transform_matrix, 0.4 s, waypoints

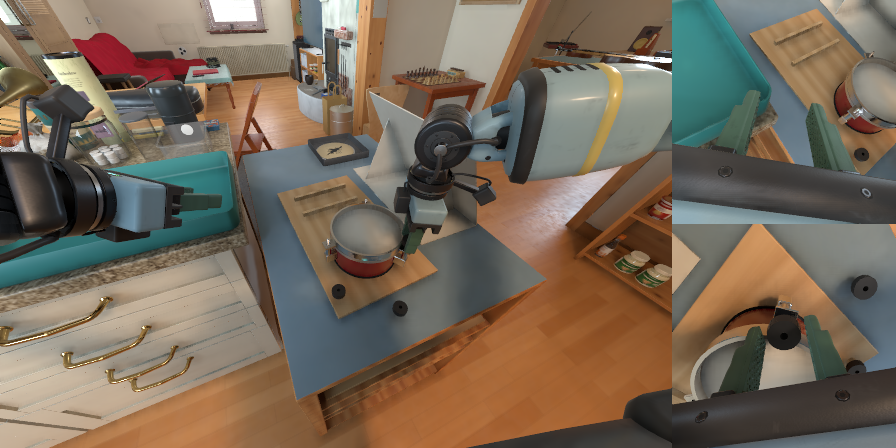R 507 -198 118, 0 0 -100, -97 24 0, 37. L 517 158 249, 73 -36 -58, -44 -90 0, 43. Base. Head -8 44. Camera 220 -11 455, 72 -9 -69, -13 -99 0
right matrix: -0.244 -0.970 0.003 0.507 -0.970 0.244 0.004 -0.198 -0.005 -0.001 -1.000 0.118; gripper: 0.037
left matrix: 0.521 -0.440 0.731 0.517 -0.252 -0.898 -0.361 0.158 0.816 0.004 -0.579 0.249; gripper: 0.043
base: 0.000 0.000 0.000
head: -0.132 0.764

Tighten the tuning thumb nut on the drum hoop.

right matrix: 0.389 -0.921 -0.001 0.506 -0.921 -0.389 0.005 -0.198 -0.005 -0.001 -1.000 0.118
left matrix: 0.522 -0.438 0.731 0.517 -0.251 -0.899 -0.359 0.158 0.815 0.004 -0.580 0.249
